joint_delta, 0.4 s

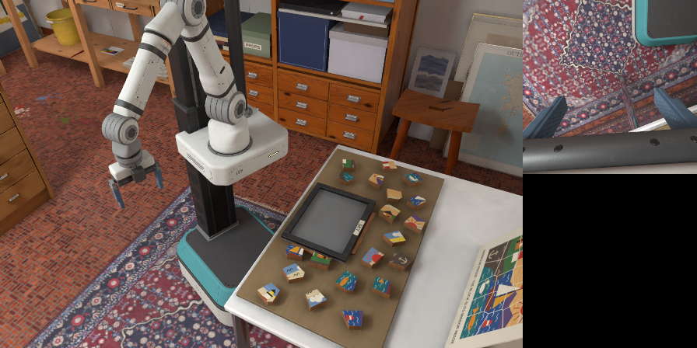R joints 68 14 116 0 50 -69, 221 -410 257, 0 1 -100, -1 100 1, 110. Torso joints 479. Base. Camera 1160 -659 1078, -62 44 -65, 61 79 -4

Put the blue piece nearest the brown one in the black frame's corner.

R502501499498499503500 B504498548
